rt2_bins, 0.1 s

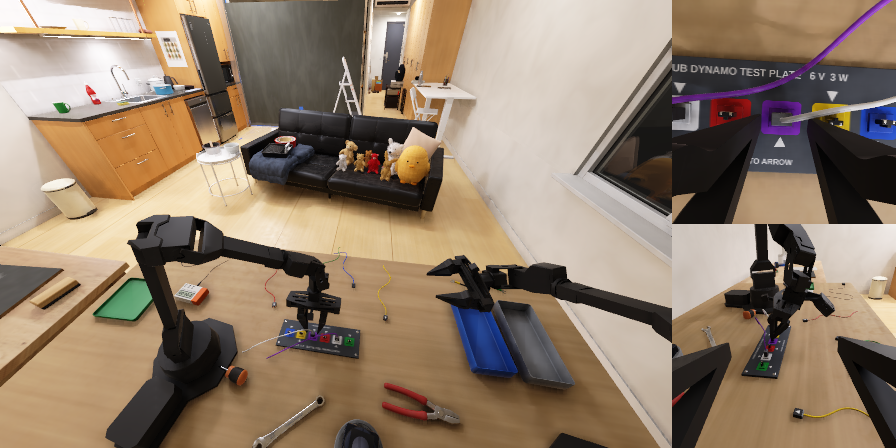R 338 -122 195, -30 94 -15, 95 31 2, 66. L 212 182 34, -34 -3 -94, -14 99 2, 29. Camera -78 25 681, 75 22 -62, 29 -96 0

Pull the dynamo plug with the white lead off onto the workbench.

0 128 128 128 128 128 128 0 127 128 126 128 128 128 143
